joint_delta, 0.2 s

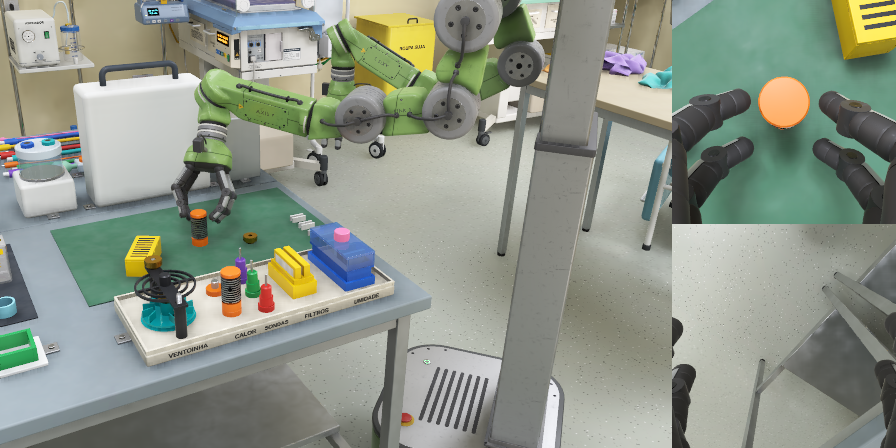R joints 0 -25 71 71 109 160 20, 443 -195 67, 0 0 -100, 1 100 0, 126, tips 18 -74 147, 18 74 147, -18 74 147, -18 -74 147. L joints 4 5 63 32 103 126 -44, 547 363 57, -9 53 -84, 98 17 0, 44, tips 18 30 147, 18 -30 147, -18 -29 146, -18 29 147. Torso joints 653. Base. Camera -113 1493 650, 28 -86 -43, -94 -33 3

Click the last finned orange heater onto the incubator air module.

L534525506492545543490499t500501500i500500500m500500500r500500500 B500500500
